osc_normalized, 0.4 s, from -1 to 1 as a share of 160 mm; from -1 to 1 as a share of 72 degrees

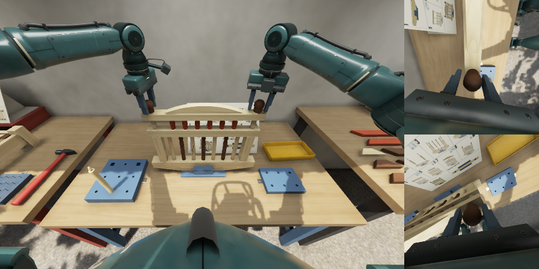R 549 -203 385, 0 1 -100, -25 -97 -1, 46. L 547 195 386, 1 0 -100, -98 21 -1, 46. Base. Head 0 42. Camera 113 0 640, 75 0 -67, 0 -100 0

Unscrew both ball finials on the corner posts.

[0.000, 0.001, 0.006, 0.001, -0.001, -0.662, 0.17, 0.000, -0.003, 0.000, -0.001, 0.000, -0.660, 0.17, 0.000, 0.000, 0.000, 0.000, 0.000]
